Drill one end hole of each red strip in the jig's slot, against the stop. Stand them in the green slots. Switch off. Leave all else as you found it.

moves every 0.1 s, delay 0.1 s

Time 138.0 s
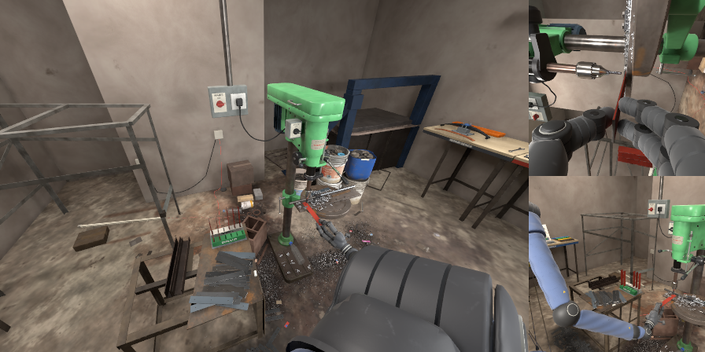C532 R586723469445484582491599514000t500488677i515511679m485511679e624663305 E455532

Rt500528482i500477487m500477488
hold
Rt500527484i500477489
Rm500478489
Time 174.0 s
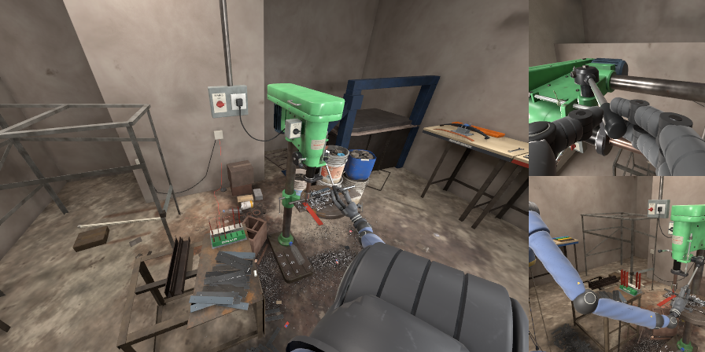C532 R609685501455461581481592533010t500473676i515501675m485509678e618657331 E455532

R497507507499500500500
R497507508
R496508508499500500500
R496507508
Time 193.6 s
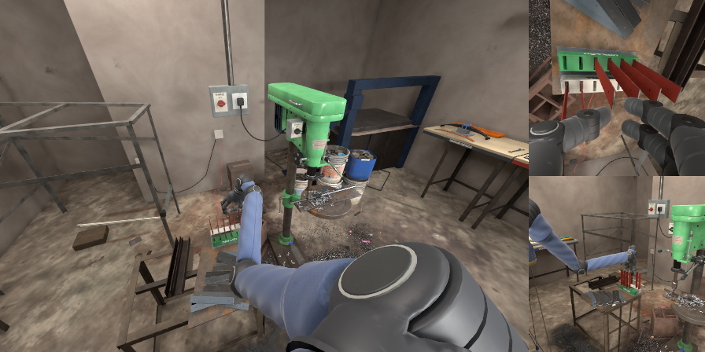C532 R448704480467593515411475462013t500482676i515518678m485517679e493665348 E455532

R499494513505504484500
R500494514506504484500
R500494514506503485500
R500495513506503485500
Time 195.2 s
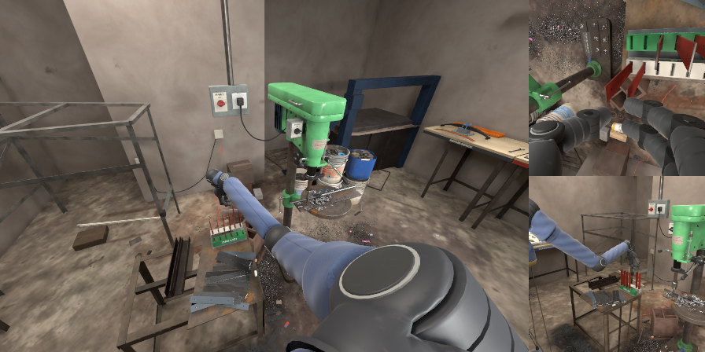C532 R449701495524591534409533476013t500482676i515518678m485517679e516649374 E455532

hold
hold
hold
hold
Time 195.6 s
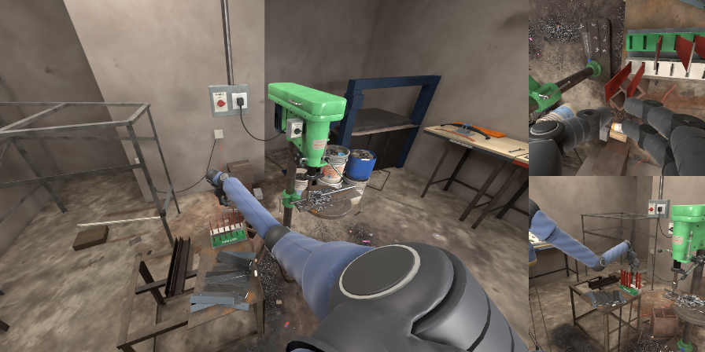C532 R448701494524591534409533476013t500482676i515518678m485517679e516650374 E455532

hold
hold
hold
R500504499
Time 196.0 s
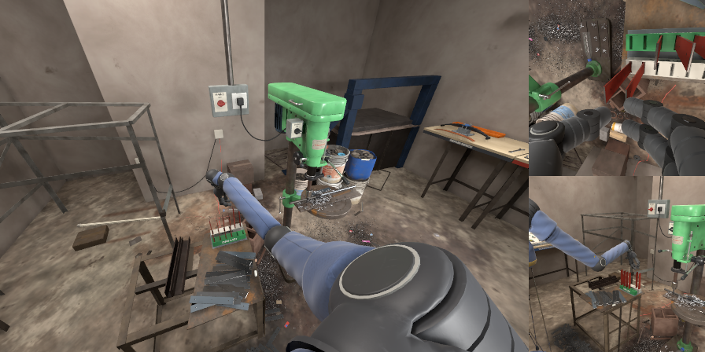C532 R448701495524591534409533476013t500482676i515518678m485517679e516650374 E455532

R500510499
R500516499499500500500
R500518499
R500520499
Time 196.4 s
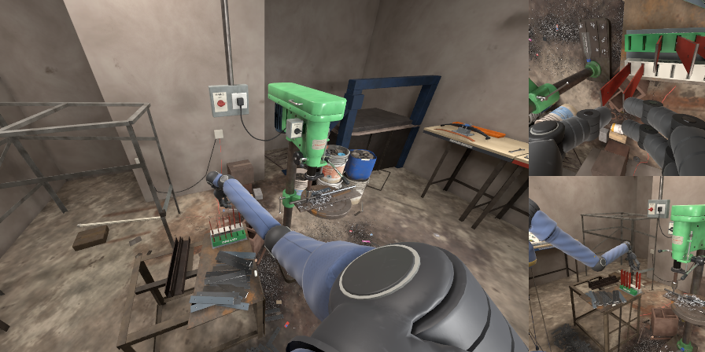C532 R448706495524591533409533476013t500482676i515518678m485517679e516649374 E455532

R500519499
R501518498
R500517498
R500514498
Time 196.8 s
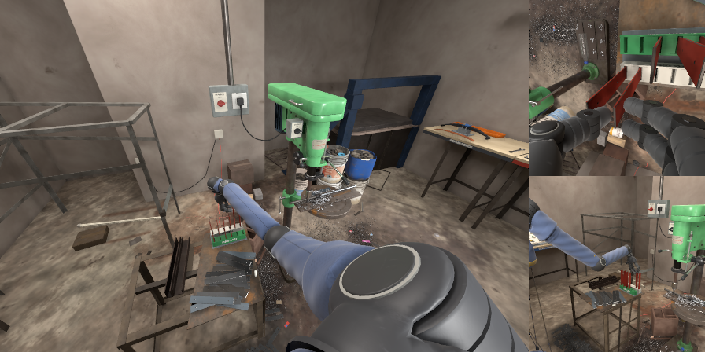C532 R449715495524591533409533476013t500482676i515518678m485517679e516649374 E455532

R500510498
R501504498
hold
hold
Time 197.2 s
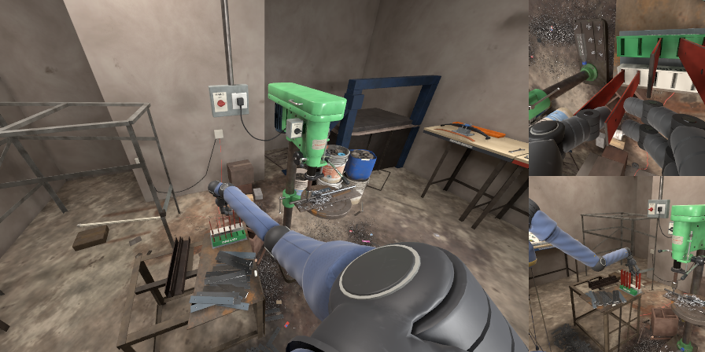C532 R449720495524591533409533476013t500482676i515518678m485517679e516650373 E455532

Rt500504500i500495499m500495499
Ri500494499m500494499
Rt500505500i500494500m500494500
Rt500505500i500495500m500495500
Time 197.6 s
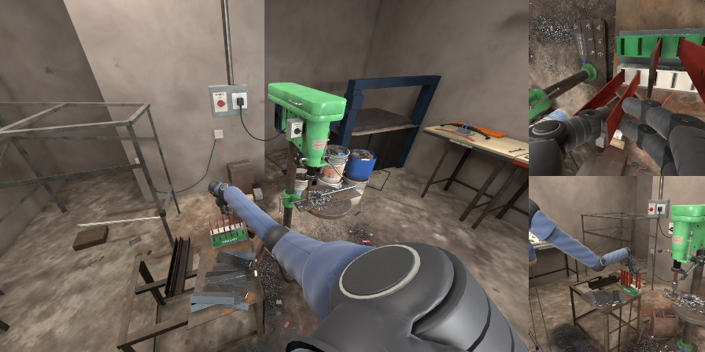C532 R449720495524591533409533475006t500485676i515514678m485513678e516650374 E455532

R500498499t500505500i500496500m500495500
Rt500504498i500496498m500496498
Rt500515492i500488494m500488494
Rt500525485i500480490m500481490
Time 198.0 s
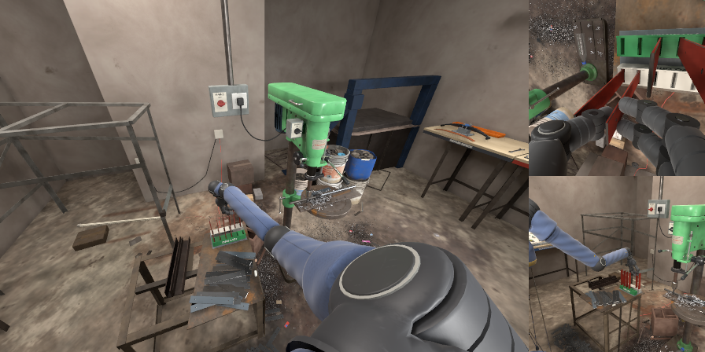C532 R449720495524591533409533475001t500487677i515511678m485510678e516649374 E455532

Rt500528483i500478489m500479489
Rt500527484
R500497498t500527485m500479490
hold
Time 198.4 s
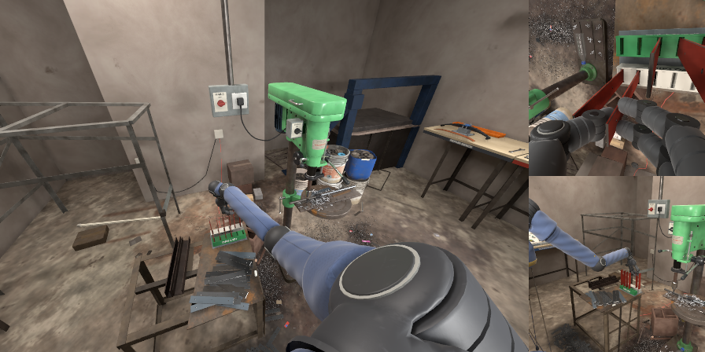C532 R449720495523592533409532475000t500489675i515510677m485509677e516650373 E455532

hold
hold
hold
hold
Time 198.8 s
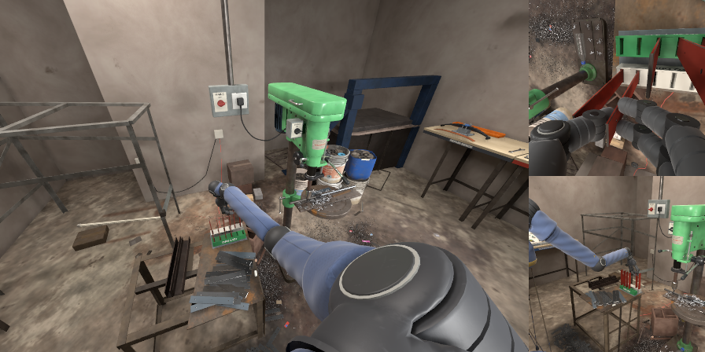C532 R448720495523592533409532475000t500489675i515510677m485509677e516650373 E455532

R501497499
hold
hold
R500497498
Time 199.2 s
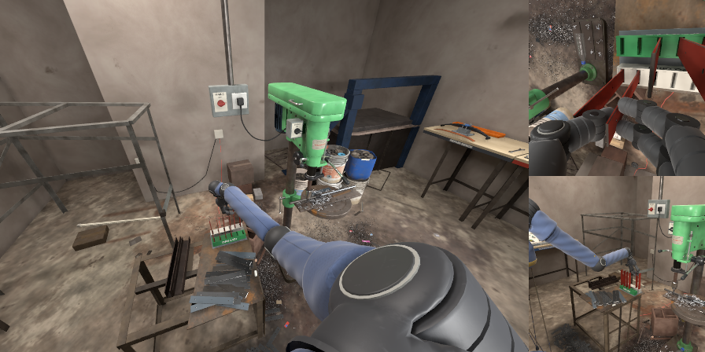C532 R449720495523592533409532475000t500489675i515510677m485509677e516650373 E455532

hold
R500496498
R500494499499499502500
R501492499498498506500
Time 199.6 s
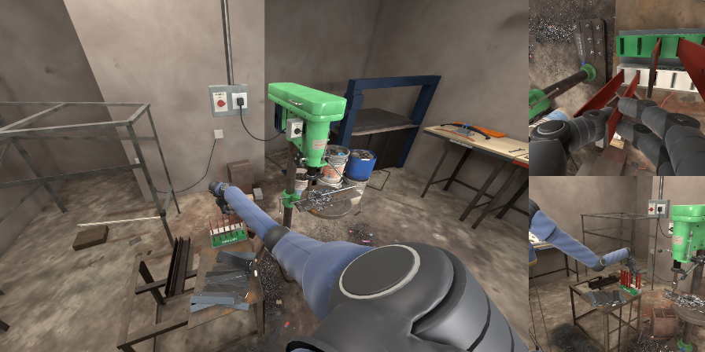C532 R449719495523592533408532475000t500489675i515510677m485509677e516650373 E455532

R502488499496497510500
R503485499496496513500
R503482499495496515500
R504482496496496515500
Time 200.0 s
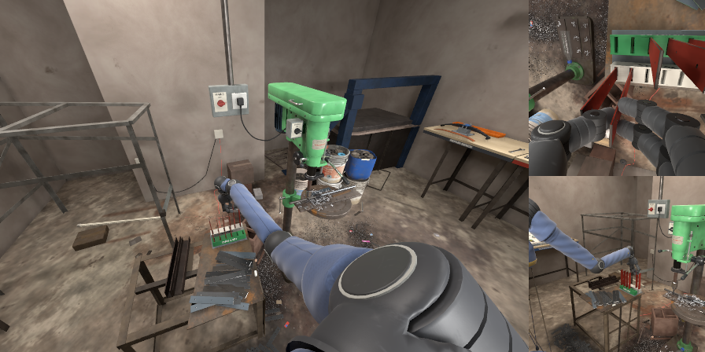C532 R449715495506596528406515469000t500490675i515510677m485509677e515655368 E455532

R504479492499495514500
R508479483502493510500
R512479472506491506500
R516481463509490503500
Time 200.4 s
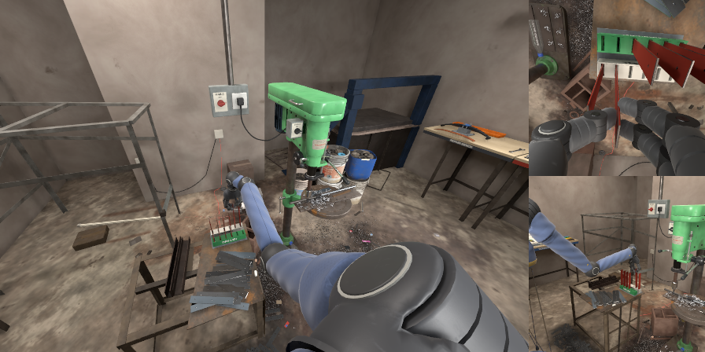C532 R452707490485595527408497461000t500491675i515510677m485510678e513665356 E455532

R521484458511489501500
R526488460512489499500t500524487i500477489m500477489
R531493467514489497500e541529462
R536497475514490496500
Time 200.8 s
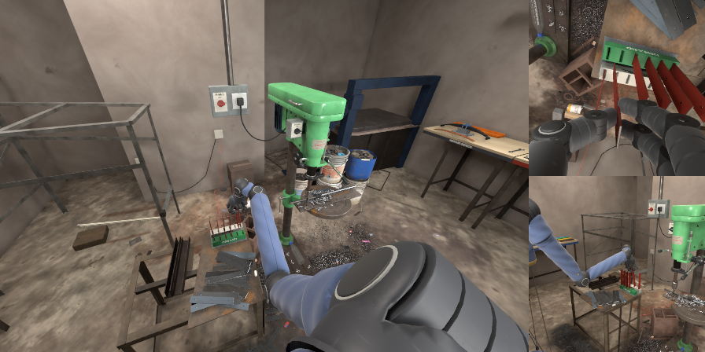C532 R462701475479589540415504447000t500491675i515510677m485509678e523680337 E455532

R540499480515491495500e572518472
R541500484515491495500e575514470
R541501484516491495500e571512464
R542501484516492495500e568508461
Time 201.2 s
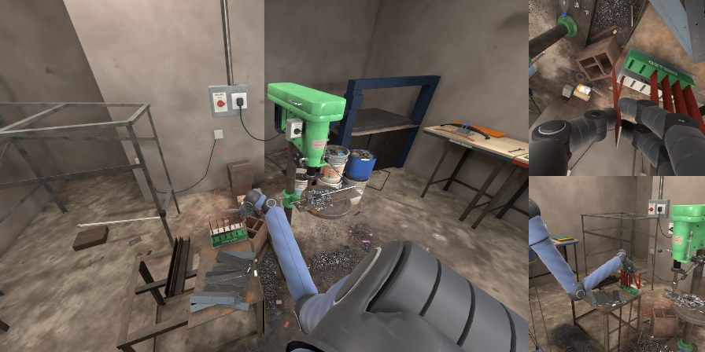C532 R478702468479580556424522439000t500491675i515510677m485509678e551687323 E455532

R541501484516492495500e575500466
R540500485516492495500e581490473
R542501486516492495500e582484474
R542501485516492495500e574482471
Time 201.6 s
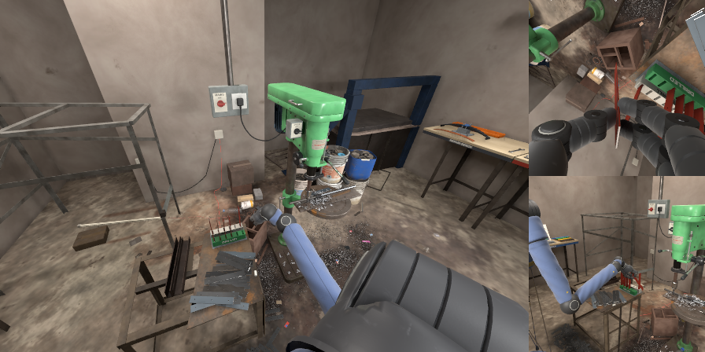C532 R496702462477568570434542438000t500491675i515510677m485509678e584684310 E455532

R542501485517492495500e565482468
R543501485517492495500e557481465
R544501485517492495500e550481463
R545501485517492495500e544482463
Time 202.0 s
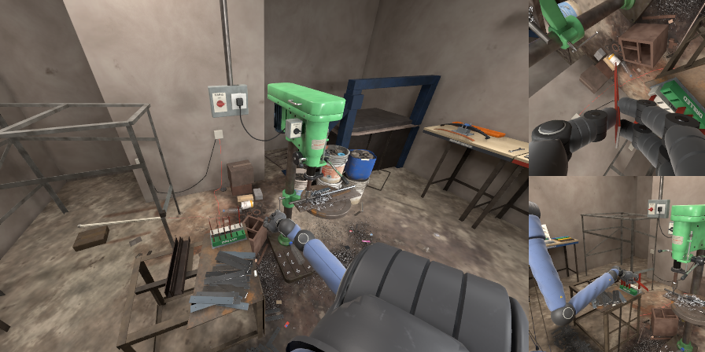C532 R513703457472552580445560442000t500491675i515510677m485509678e608676296 E455532

R544502485517492495500e538483464
R545502485517492495500e534482466
R545502485518491495500e531481469
R544502486517491495500
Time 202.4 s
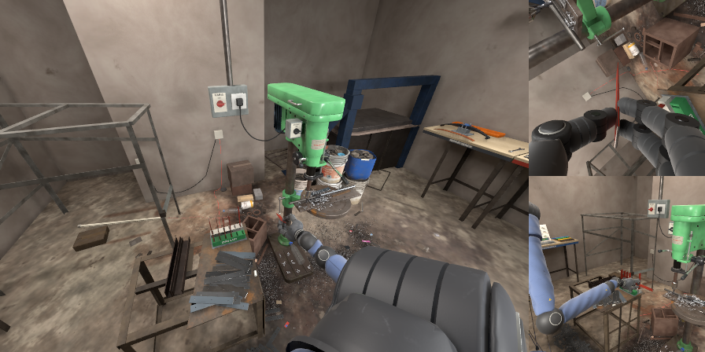C532 R532704452465535587457576452000t500491675i515510677m485509678e624668282 E455532

R544501486517492495500
R544501486517492495500t500524487m500477488
R544502486517492494500
R543501488517492494500
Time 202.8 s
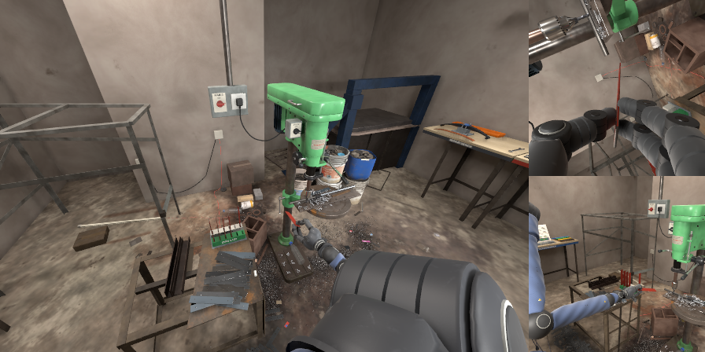C532 R551704446456517588469589467000t500490675i515510677m485509678e635659274 E455532

R540502492517494494500
R538504497516497493500
R532507504514502492500
R527510511512505490500e487512506
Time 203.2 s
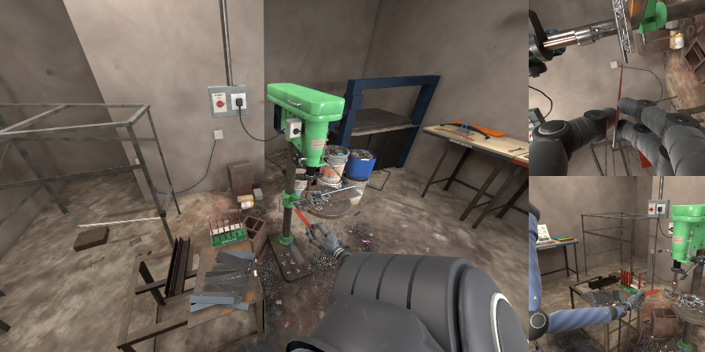C532 R568706444450502587480597487000t500490675i515510677m485509678e638656273 E455532

R522511516511508490500e482517509
R520510518511509490500e481517512
R516508515509508492500e483515512
R511506511506506494500e486512509
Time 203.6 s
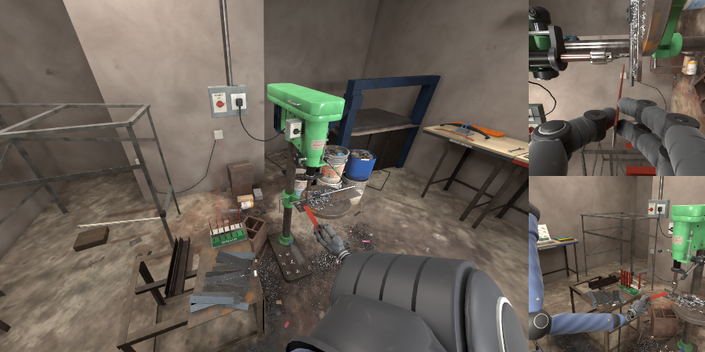C532 R578711451459494591494600504000t500490675i515510677m485509678e632661276 E455532

R506503505503504497500
R501499502
hold
hold
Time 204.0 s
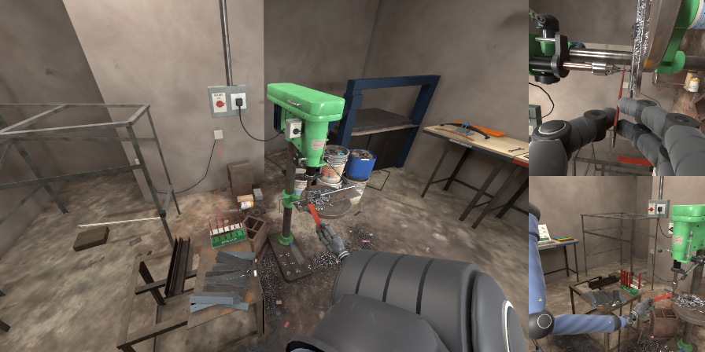C532 R580712453463492593498600508000t500490675i515510677m485509678e630663277 E455532

R499498499501500500500
hold
hold
hold
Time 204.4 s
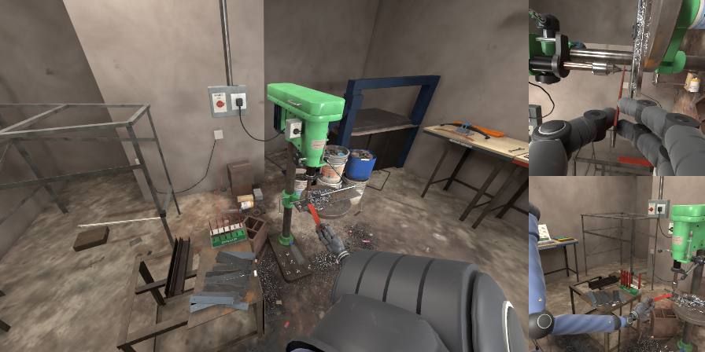C532 R580712453463492593498600508000t500490675i515510677m485509678e630663277 E455532

hold
hold
hold
hold
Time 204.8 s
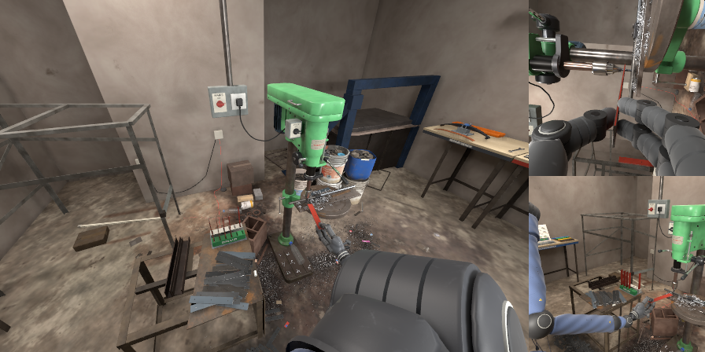C532 R580712453463492593498600508000t500490675i515510677m485509678e630663277 E455532

hold
hold
hold
hold
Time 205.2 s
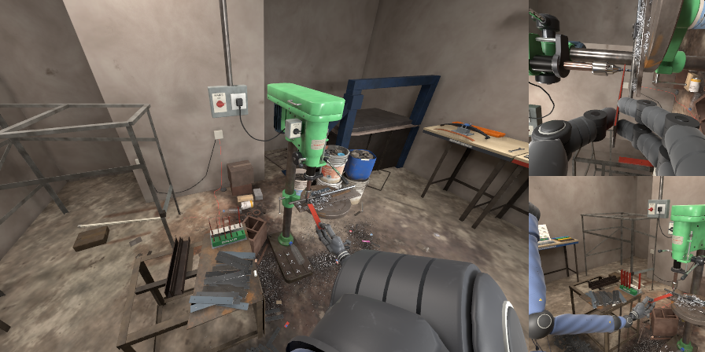C532 R580712453463492593498600508000t500490675i515510677m485509678e630663277 E455532

hold
hold
hold
hold
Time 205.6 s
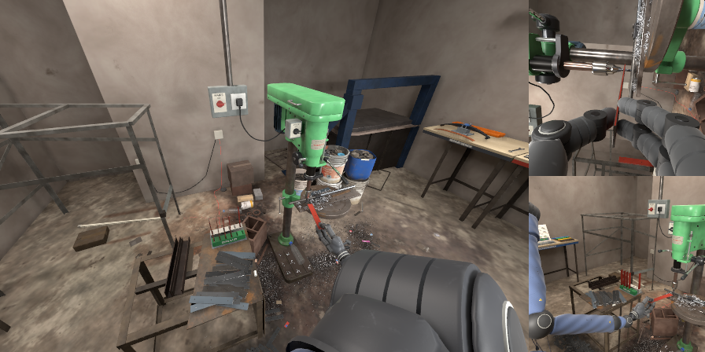C532 R580712453463492593498600508000t500490675i515510677m485509678e630663277 E455532

Rt500523487i500477488m500477487
hold
hold
hold
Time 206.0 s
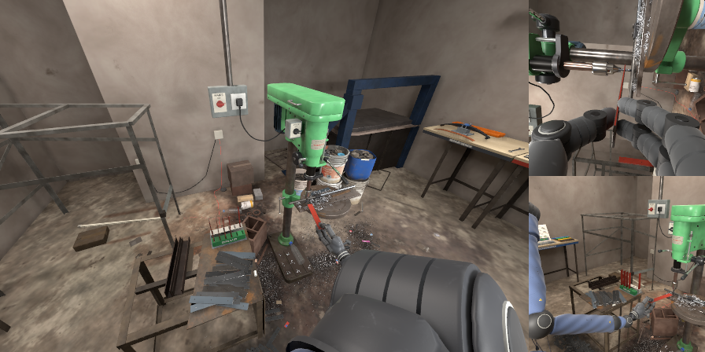C532 R580712453463492593498600508000t500490675i515510677m485509677e630663277 E455532

hold
hold
R502498499499499498500
R503500499497499496500
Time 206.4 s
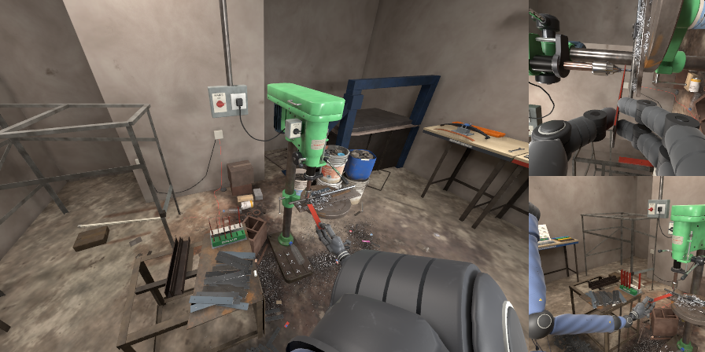C532 R580712453463492593498600508000t500490675i515510677m485509677e631662277 E455532

R502504499498499496500
R500509499
R499511499
R499511500500500500500
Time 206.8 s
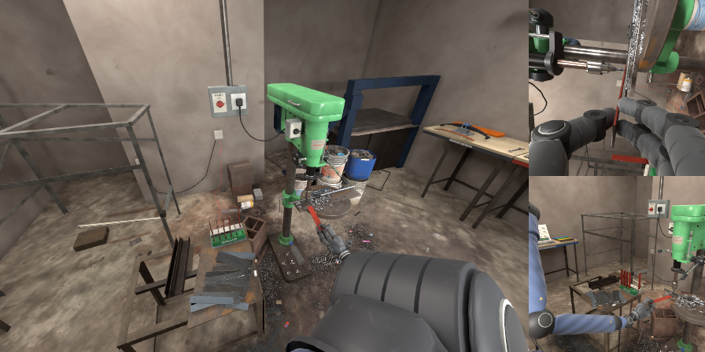C532 R581716453462496592503600505000t500490675i515510677m485509677e632661278 E455532

R498508499
R498506499499500500500
R499503499499499500500
R501500502500496499500
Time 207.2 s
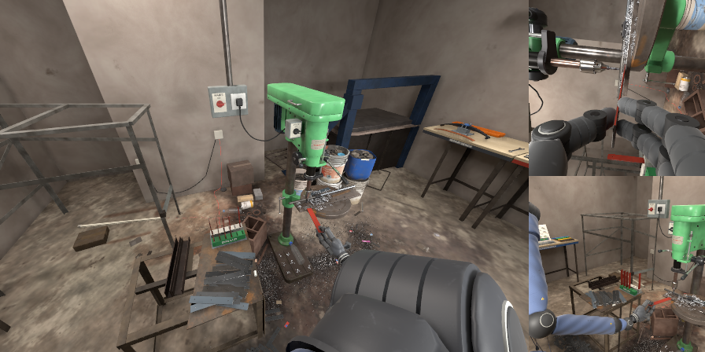C532 R581720453461497592502600504000t500490675i515510677m485509677e631662279 E455532

R510499507500491499500
R518499514500487500500
R518499519499487501500
R512499522500490502500
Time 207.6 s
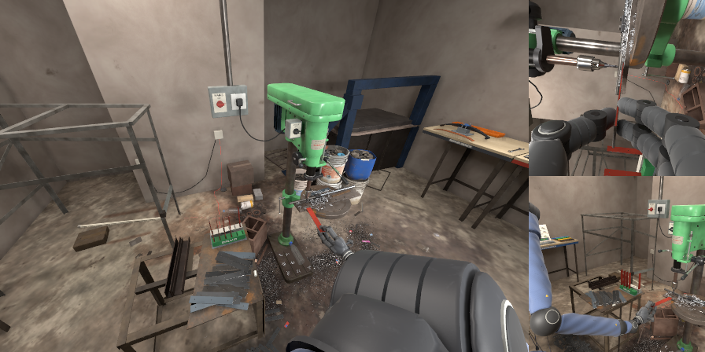C532 R586720457449498586502600504000t500490675i515510677m485509677e636655291 E455532

R504500522501494502500
R498500521501497503500
R495500518
R495499515500500501500
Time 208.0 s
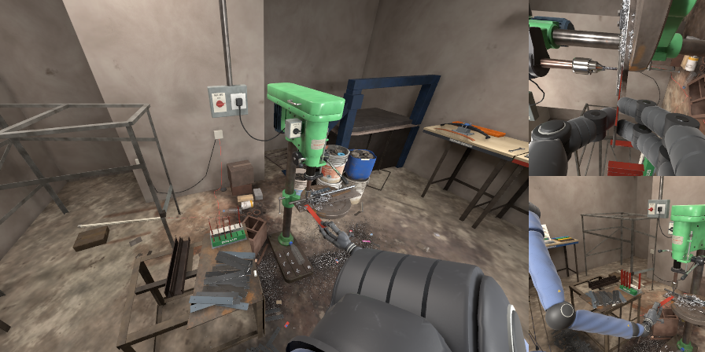C532 R587721466442495582497600505000t500490675i515510677m485509677e633656301 E455532

R496499511
R498498508
hold
R499498500
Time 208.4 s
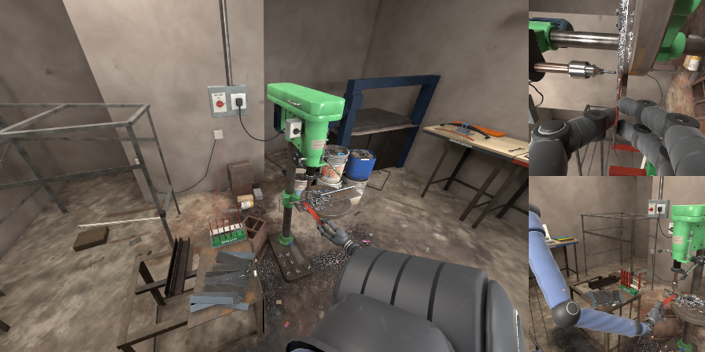C532 R586721470442495582497600505000t500490675i515510677m485509677e631657305 E455532

hold
hold
hold
hold
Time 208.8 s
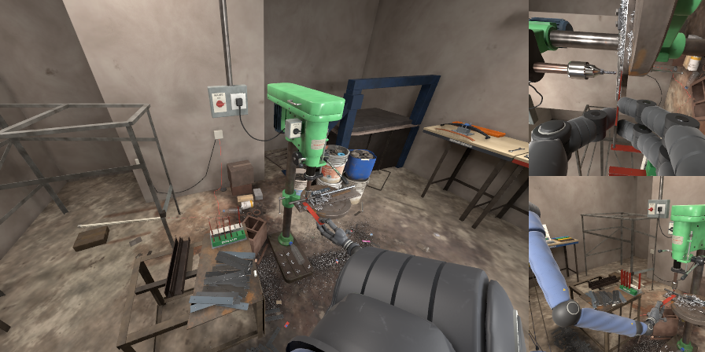C532 R586721470443495582497600505000t500490675i515510677m485509677e631657305 E455532

R499498500
R499499501
hold
hold
